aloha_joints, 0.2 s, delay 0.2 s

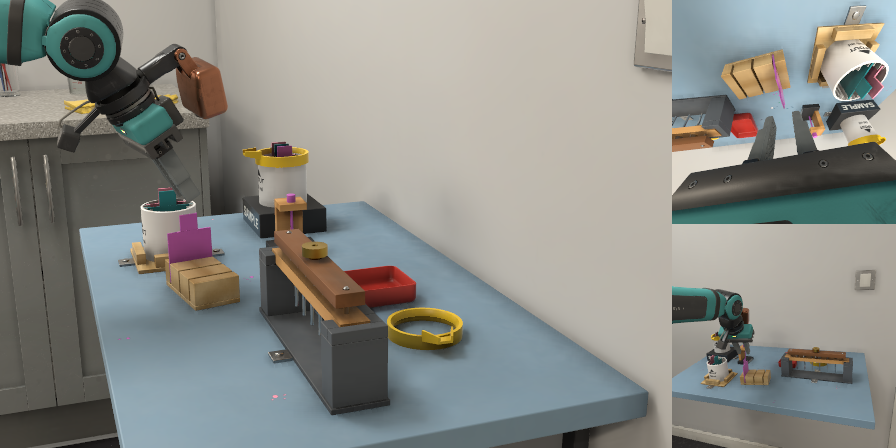R joints -2 -17 117 11 52 -22, 580 48 974, 46 16 -87, -33 95 0, 24. Camera 580 -1063 1238, 17 95 -28, 98 -18 -1
[-0.029, -0.303, 2.049, 0.190, 0.908, -0.384, 0.22]

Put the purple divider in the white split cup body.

[-0.030, -0.298, 2.074, 0.190, 0.878, -0.386, 0.22]
